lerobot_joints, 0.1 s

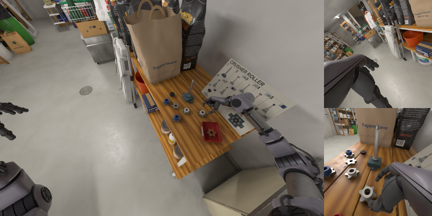R joints 4 57 97 76 -61 16, 499 -468 52, -4 46 -89, 100 -6 -8, 35, tips 15 13 124, 24 80 125, 5 44 74, -11 40 66, -27 38 59. L joints 54 27 96 28 -113 3, 592 424 310, 0 0 -100, -100 0 0, 96, tips 15 12 123, 26 -105 124, 5 -106 125, -16 -106 122, -40 -102 103. Torso joints 801. Base. Camera 226 -25 682, 52 -20 -83, -36 -93 0
{"right_j1.pos": 4.3, "right_j2.pos": 57.1, "right_j3.pos": 96.8, "right_j4.pos": 76.1, "right_j5.pos": -60.8, "right_j6.pos": 15.7, "right_grip.pos": 36, "right_thumb_x.pos": 14.7, "right_thumb_y.pos": 12.6, "right_thumb_z.pos": 124.1, "right_index_x.pos": 23.5, "right_index_y.pos": 80.5, "right_index_z.pos": 125.5, "right_middle_x.pos": 5.0, "right_middle_y.pos": 43.9, "right_middle_z.pos": 73.8, "right_ring_x.pos": -11.3, "right_ring_y.pos": 40.3, "right_ring_z.pos": 65.6, "right_little_x.pos": -27.0, "right_little_y.pos": 37.6, "right_little_z.pos": 59.4, "left_j1.pos": 54.4, "left_j2.pos": 26.9, "left_j3.pos": 96.2, "left_j4.pos": 28.0, "left_j5.pos": -112.9, "left_j6.pos": 3.1, "left_grip.pos": 100, "left_thumb_x.pos": 15.0, "left_thumb_y.pos": 12.0, "left_thumb_z.pos": 123.1, "left_index_x.pos": 25.9, "left_index_y.pos": -105.4, "left_index_z.pos": 124.4, "left_middle_x.pos": 5.0, "left_middle_y.pos": -106.2, "left_middle_z.pos": 125.3, "left_ring_x.pos": -16.1, "left_ring_y.pos": -106.3, "left_ring_z.pos": 121.7, "left_little_x.pos": -39.7, "left_little_y.pos": -102.0, "left_little_z.pos": 103.2, "t1.pos": 801.1, "forward.pos": 0.0, "left.pos": 0.0, "turn_left.pos": 0.0}

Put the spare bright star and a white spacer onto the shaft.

{"right_j1.pos": 4.0, "right_j2.pos": 54.5, "right_j3.pos": 97.0, "right_j4.pos": 73.4, "right_j5.pos": -61.2, "right_j6.pos": 16.5, "right_grip.pos": 33, "right_thumb_x.pos": 15.2, "right_thumb_y.pos": 15.1, "right_thumb_z.pos": 124.1, "right_index_x.pos": 23.5, "right_index_y.pos": 78.5, "right_index_z.pos": 125.5, "right_middle_x.pos": 5.0, "right_middle_y.pos": 43.8, "right_middle_z.pos": 73.5, "right_ring_x.pos": -11.5, "right_ring_y.pos": 40.1, "right_ring_z.pos": 65.1, "right_little_x.pos": -27.2, "right_little_y.pos": 37.7, "right_little_z.pos": 58.8, "left_j1.pos": 54.4, "left_j2.pos": 26.9, "left_j3.pos": 96.2, "left_j4.pos": 28.0, "left_j5.pos": -112.9, "left_j6.pos": 3.1, "left_grip.pos": 100, "left_thumb_x.pos": 15.0, "left_thumb_y.pos": 11.9, "left_thumb_z.pos": 123.1, "left_index_x.pos": 25.9, "left_index_y.pos": -105.4, "left_index_z.pos": 124.4, "left_middle_x.pos": 5.0, "left_middle_y.pos": -106.2, "left_middle_z.pos": 125.3, "left_ring_x.pos": -16.1, "left_ring_y.pos": -106.3, "left_ring_z.pos": 121.7, "left_little_x.pos": -39.7, "left_little_y.pos": -102.0, "left_little_z.pos": 103.2, "t1.pos": 801.0, "forward.pos": 0.1, "left.pos": 0.1, "turn_left.pos": 0.0}
